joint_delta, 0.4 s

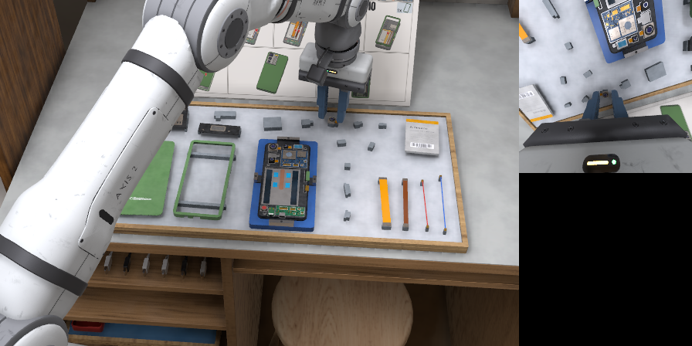R joints 23 57 64 0 59 -14, 698 -268 46, 0 0 -100, 15 99 0, 22. Torso joints 535. Base. Camera -281 -346 912, 68 14 -72, 19 -98 -1

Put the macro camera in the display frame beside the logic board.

R500507501500492505500
